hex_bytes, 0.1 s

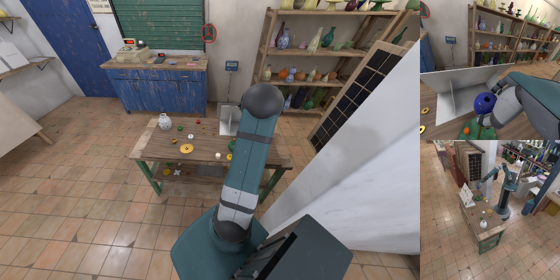R 228 566 732, -31 87 39, 78 0 62, 32, tips 15 15 124, 15 79 125, 7 45 63. Base. Head -37 46. Camera 854, 0 72 69, 100 0 0

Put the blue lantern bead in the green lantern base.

7A480689A800800800D4A800800800800800800800800800800800800800800
